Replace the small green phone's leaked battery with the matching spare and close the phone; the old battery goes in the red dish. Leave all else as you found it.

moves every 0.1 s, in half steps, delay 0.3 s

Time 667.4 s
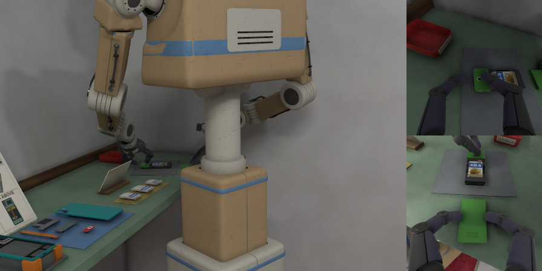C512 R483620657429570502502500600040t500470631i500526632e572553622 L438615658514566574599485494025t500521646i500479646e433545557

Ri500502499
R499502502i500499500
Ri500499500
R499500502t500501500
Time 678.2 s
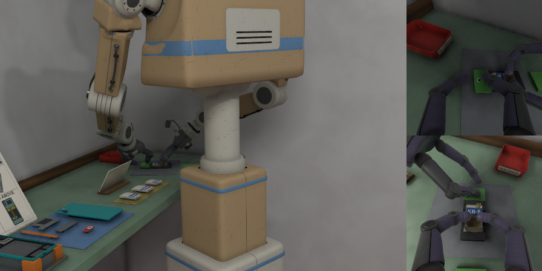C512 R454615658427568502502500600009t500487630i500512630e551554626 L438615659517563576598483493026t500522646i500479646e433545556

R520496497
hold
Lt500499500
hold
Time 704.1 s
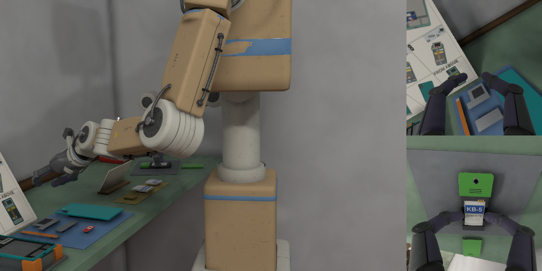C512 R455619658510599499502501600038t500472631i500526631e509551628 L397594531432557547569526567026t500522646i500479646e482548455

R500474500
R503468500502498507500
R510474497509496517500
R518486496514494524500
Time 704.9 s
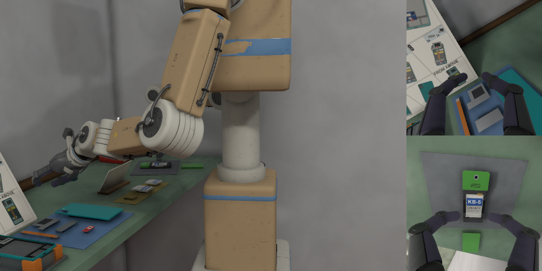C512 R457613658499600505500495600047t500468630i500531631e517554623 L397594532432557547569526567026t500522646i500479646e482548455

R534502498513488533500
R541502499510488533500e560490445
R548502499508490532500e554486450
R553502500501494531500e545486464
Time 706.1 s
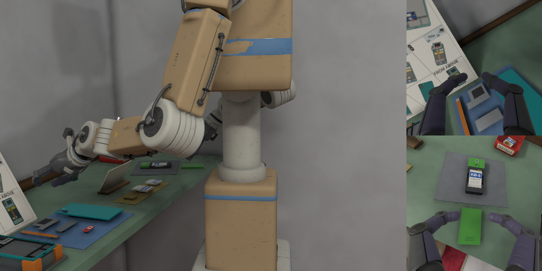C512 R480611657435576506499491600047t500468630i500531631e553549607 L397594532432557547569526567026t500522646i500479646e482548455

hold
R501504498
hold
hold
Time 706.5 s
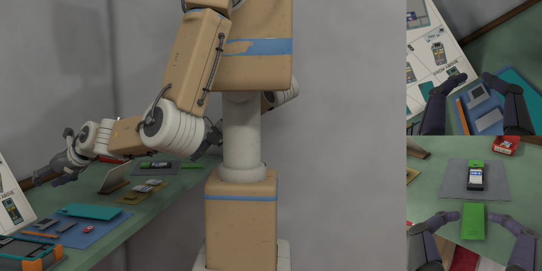C512 R483613657427568501502500600047t500468630i500531631e556549611 L397594532432557547569526567026t500522646i500479646e481548455

R501510498
R502524497500500503500
R501530498
R501526498
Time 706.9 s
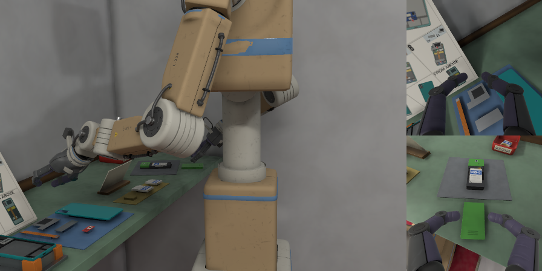C512 R484614657427568501502500600047t500468630i500531631e556549611 L397594532432557547569526567026t500522646i500479646e481548455

R501516498
hold
hold
Ri500499500
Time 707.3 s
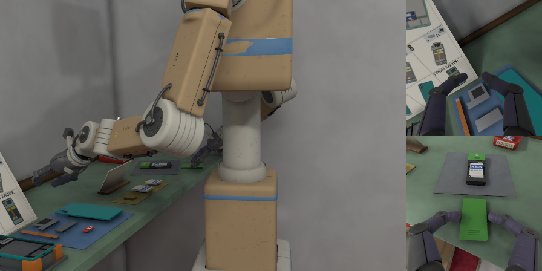C512 R483619657426567501502500600047t500468630i500531631e554549612 L397594532432557547569526567026t500522646i500479646e482548455

Rt500511500i500488500
hold
Ri500492500
Rt500508495i500486492
Rt500516491i500473483
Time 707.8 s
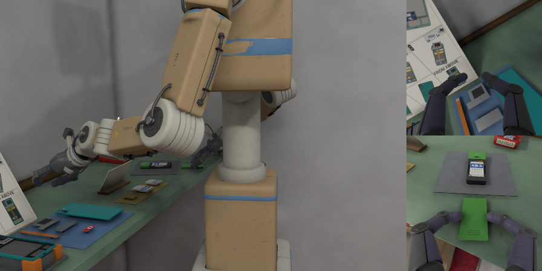C512 R483620657426567501502500600041t500471630i500529631e554549612 L397594532432557547569526567026t500522646i500479646e482548455

Rt500523485i500464473
R501494498i500464475
R501478498t500525485i500463474
R493472499
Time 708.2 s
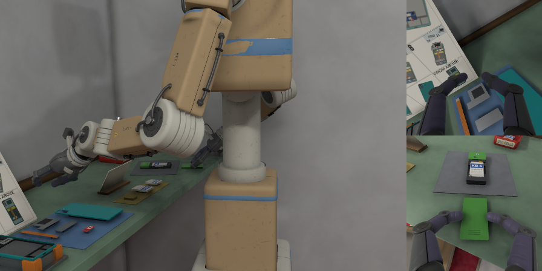C512 R483619657426567501502500600039t500473631i500529632e554549612 L397594532432557547569526567026t500522646i500479646e482548455

R479478501
R455484503
R432488503
R419492503
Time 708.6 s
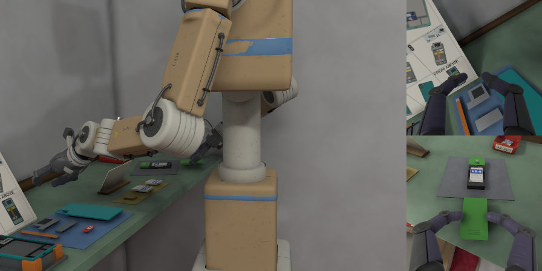C512 R482615657426568501502500600039t500473632i500529632e555549611 L397594532432557547569526567026t500522646i500479646e482548455

R415492502
R424492504
R445496503
R466508502
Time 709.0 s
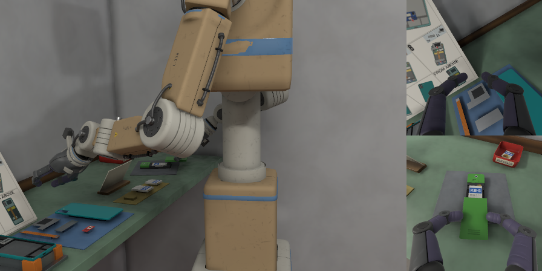C512 R467612658426567501502500600039t500473632i500528632e548552612 L397594532432557547569526567026t500522646i500479646e481548455

R484522501
R496522499
R501512498
R503504500501502498500
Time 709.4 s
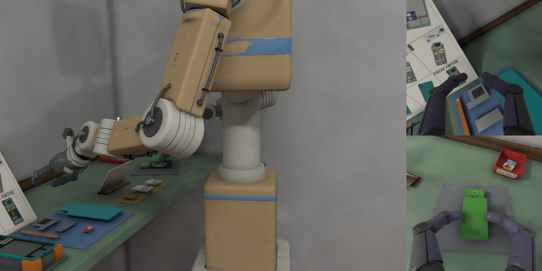C512 R456613658426567501502500600039t500473632i500528632e540554615 L397594531432557547569526567026t500522646i500479646e482548455

hold
hold
hold
R504504498500498500500
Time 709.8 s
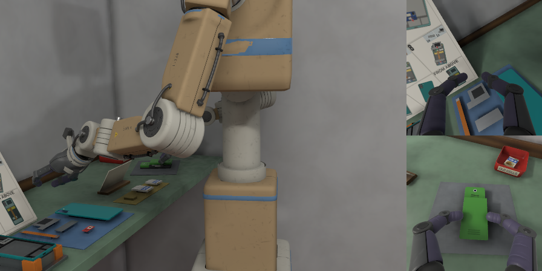C512 R455615658426568502502500600039t500473632i500528632e539554615 L397594532432557547569526567026t500522646i500479646e482548455

R504506498500496500500
R500508500
R496510499
R496512499
R498514499i500463475
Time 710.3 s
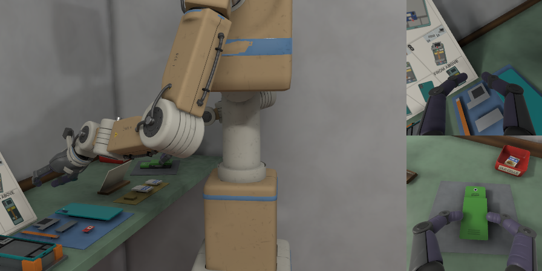C512 R456615658427568501501500600039t500473632i500528632e539554615 L397594531432557547569526567026t500522646i500479646e482548455

R501518498
R503526500
R503534500498500499500
R503538500
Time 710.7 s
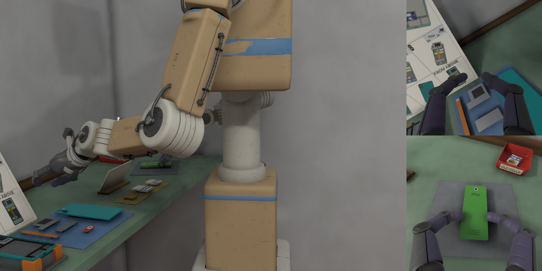C512 R455617658426568501501500600039t500473632i500529632e538554616 L397594531432557547569526567026t500522646i500479646e482548455

hold
R506528499i500464478e492504497
R506516499
R507508498
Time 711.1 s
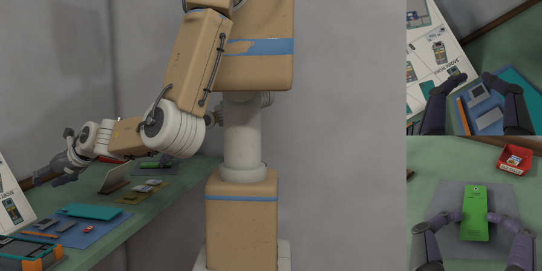C512 R455618658425567501501499600040t500472630i500529630e537554617 L397594531432556547569526567026t500522646i500479646e481548455

R510506497
R511504499
hold
hold
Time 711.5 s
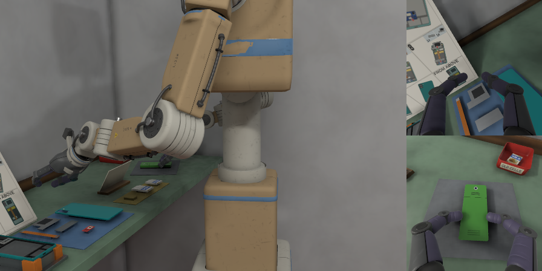C512 R455618658426568500500500600040t500472631i500528630e537554616 L397594531432557547569526567026t500522646i500479646e481548455

hold
hold
R503502500
hold
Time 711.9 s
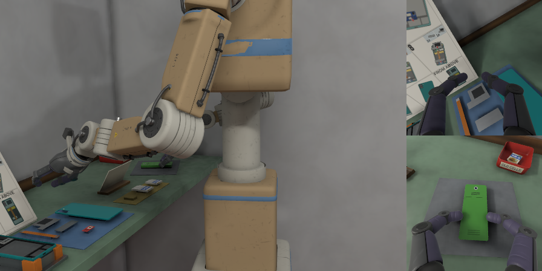C512 R455618658427568500500500600040t500472631i500528631e537554616 L397594531432557547569526567026t500522646i500479646e482548455

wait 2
Rt500516492i500476488
R503504500t500503499i500495499
R504504498t500498500i500501500
Rt500496500i500504500
Rt500493500i500506502
Ri500506503
Rt500498500
Rt500501500i500499499
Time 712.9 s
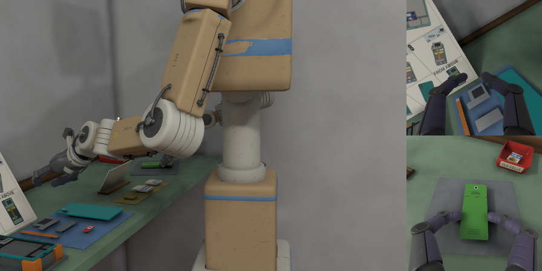C512 R456618658427568500501500600045t500469631i500531631e538554615 L397594531432557547569526567026t500522646i500479646e482548455

R500494500
R500480500i500498498
R503468500502500501500
R512464501503498502500
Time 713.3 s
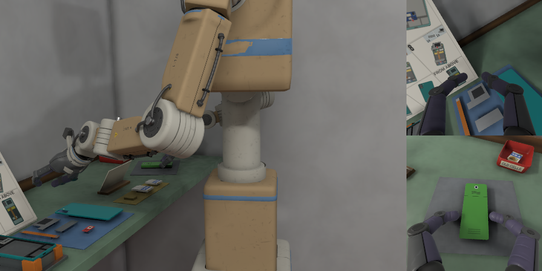C512 R456618658427568500501500600051t500466631i500534633e538554615 L397594532432557547569526567026t500522646i500479646e482548455

R528466504506496502500
R549464508510494503500
R564468509512494501500
R559474508512494501500
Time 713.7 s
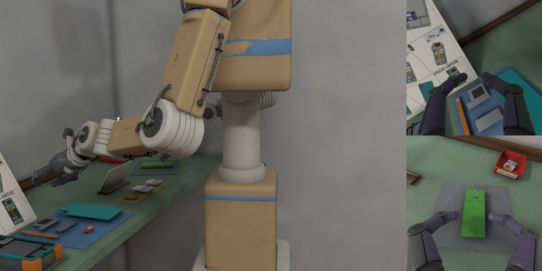C512 R457611658426567501500498600049t500467631i500532631e540554614 L397594531432557547569526567026t500522646i500479646e482548455

R544482506507496501500
R520494503
R507500501
hold
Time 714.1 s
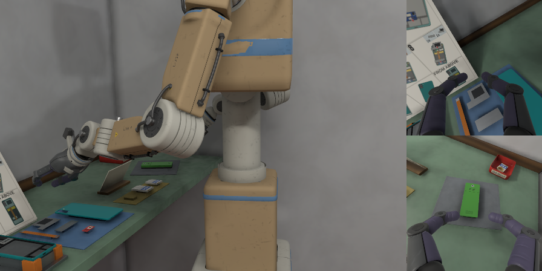C512 R469604660426567503496490599049t500467631i500532631e549551613 L397594531432557547569526567026t500522646i500479646e482548455

hold
hold
hold
hold
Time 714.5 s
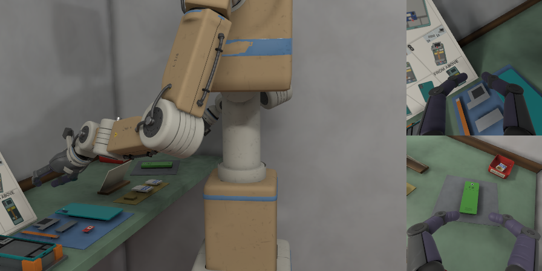C512 R471603661426567503495490599049t500467631i500532631e551551613 L397594532432557547569526567026t500522646i500479646e481548455

hold
hold
hold
hold
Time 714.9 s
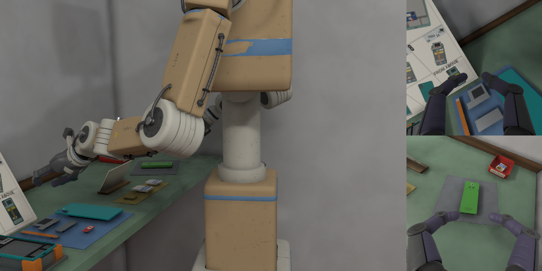C512 R471603661426567503495490599049t500467631i500532631e551551613 L397594532432557547569526567026t500522646i500479646e482548455

hold
hold
hold
hold
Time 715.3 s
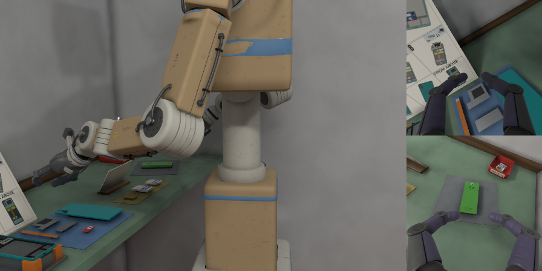C512 R471603661426567503495490599049t500467631i500532631e551551613 L397594532432557547569526567026t500522646i500479646e482548455

done
